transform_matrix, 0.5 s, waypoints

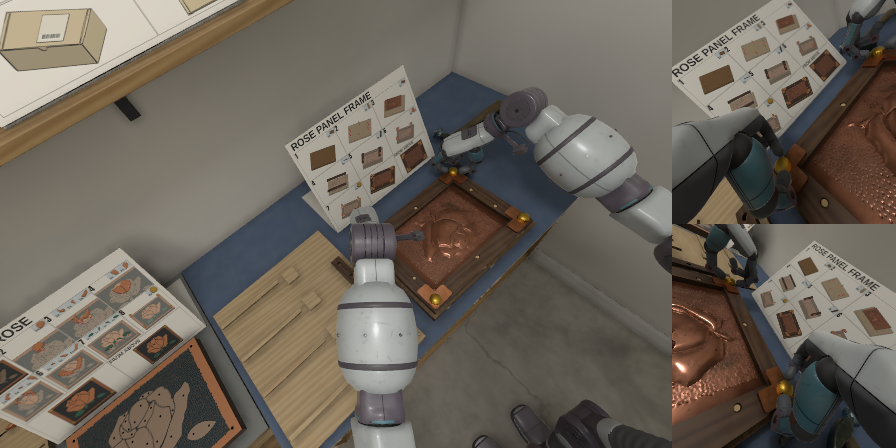R 754 -192 847, 4 3 -100, 69 73 5, 14, tips 24 34 133, 26 83 135, 9 54 92. L 712 138 847, 4 -2 -100, -96 27 -5, 14, tips 24 -34 133, 26 -83 135, 9 -55 92. Base. Camera 341 328 1607, 52 -16 -84, -52 -84 -16
right matrix: -0.726 0.686 0.041 0.754 0.687 0.726 0.026 -0.192 -0.012 0.047 -0.999 0.847; gripper: 0.014; thumb: 0.024 0.034 0.133; index: 0.026 0.083 0.135; middle: 0.009 0.054 0.092
left matrix: -0.274 -0.961 0.041 0.712 -0.962 0.273 -0.023 0.138 0.011 -0.046 -0.999 0.847; gripper: 0.014; thumb: 0.024 -0.034 0.133; index: 0.026 -0.083 0.135; middle: 0.009 -0.055 0.092
base: 0.000 0.000 0.000

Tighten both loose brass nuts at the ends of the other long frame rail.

right matrix: -0.968 -0.250 -0.010 0.755 -0.250 0.967 0.049 -0.187 -0.003 0.050 -0.999 0.846; gripper: 0.013; thumb: 0.024 0.036 0.133; index: 0.026 0.080 0.135
left matrix: 0.673 -0.739 0.042 0.709 -0.740 -0.672 0.034 0.139 0.003 -0.054 -0.999 0.847; gripper: 0.013; thumb: 0.024 -0.036 0.133; index: 0.026 -0.081 0.135
